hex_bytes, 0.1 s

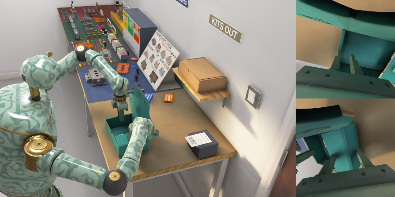R -34 985 1082, -21 86 47, 33 52 -79, 65. L -108 973 1264, 1 100 2, 39 2 -92, 26. Base. Camera 1907, 2 56 83, 100 -4 0

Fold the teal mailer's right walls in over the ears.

7F98468587558017F568A800800800800800800C3D800800800
